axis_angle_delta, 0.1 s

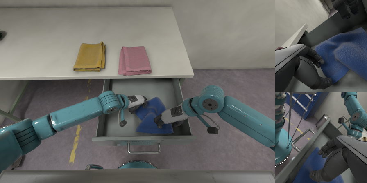R 325 -131 782, 0 -5 -100, -1 100 -5, 50, tips 15 14 124, 21 79 125, 4 80 125. L 434 -5 716, 7 -9 -99, -57 82 -12, 44, tips 15 -17 124, 21 -77 125, 4 -76 125. Base. Head 0 57. Camera 148 0 1324, 54 0 -84, 0 -100 0

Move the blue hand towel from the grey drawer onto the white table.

right position: 0.0 0.0 0.0; gripper: 5.0; thumb: 0.0 0.0 0.0; index: 0.0 0.0 0.0; middle: 0.0 0.0 0.0
left position: 0.0 -0.1 -0.7; rotation: -0.19 -0.22 0.96 0.4; gripper: 4.4; thumb: 0.0 0.0 0.0; index: 0.0 0.0 0.0; middle: 0.0 0.0 0.0
base: 0.0 0.0 0.0
